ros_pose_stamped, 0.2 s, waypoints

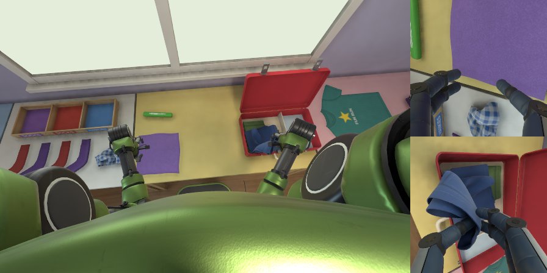R 345 -386 183, 47 0 -88, 88 0 47, 0, tips 0 -12 142, 12 4 146, -12 3 146. L 396 319 103, 34 0 -94, -94 0 -34, 54, tips 0 36 145, 12 -35 146, -12 -35 147. Base. Head -6 69. Camera 87 -6 1001, 36 -4 -93, -10 -100 0
right_pose: {position: {x: 0.3449, y: -0.3856, z: 0.1829}, orientation: {x: 0.686, y: 0.686, z: 0.171, w: 0.169}}
right_gripper: {position: 0.0000}
right_thumb: {thumb_x: 0.0000, thumb_y: -0.0116, thumb_z: 0.1425}
right_index: {index_x: 0.0115, index_y: 0.0039, index_z: 0.1459}
right_middle: {middle_x: -0.0115, middle_y: 0.0034, middle_z: 0.1460}
left_pose: {position: {x: 0.3956, y: 0.3192, z: 0.1030}, orientation: {x: -0.696, y: 0.697, z: -0.123, w: 0.123}}
left_gripper: {position: 0.0542}
left_thumb: {thumb_x: 0.0000, thumb_y: 0.0362, thumb_z: 0.1453}
left_index: {index_x: 0.0115, index_y: -0.0350, index_z: 0.1464}
left_middle: {middle_x: -0.0115, middle_y: -0.0351, middle_z: 0.1469}
base: {forward: 0.0000, left: 0.0000, turn_left: 0.000}
head: {pan: -0.098, tilt: 1.201}

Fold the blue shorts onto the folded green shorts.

right_pose: {position: {x: 0.3498, y: -0.3860, z: 0.1824}, orientation: {x: 0.686, y: 0.686, z: 0.171, w: 0.169}}
right_thumb: {thumb_x: 0.0000, thumb_y: 0.0041, thumb_z: 0.1345}
right_index: {index_x: 0.0115, index_y: -0.0121, index_z: 0.1373}
right_middle: {middle_x: -0.0115, middle_y: -0.0115, middle_z: 0.1371}
left_pose: {position: {x: 0.3956, y: 0.3190, z: 0.1030}, orientation: {x: -0.696, y: 0.697, z: -0.124, w: 0.123}}
left_gripper: {position: 0.0545}
left_thumb: {thumb_x: 0.0000, thumb_y: 0.0364, thumb_z: 0.1453}
left_index: {index_x: 0.0115, index_y: -0.0353, index_z: 0.1464}
left_middle: {middle_x: -0.0115, middle_y: -0.0353, middle_z: 0.1469}
base: {forward: -0.0002, left: 0.0000, turn_left: 0.000}
head: {pan: -0.096, tilt: 1.200}
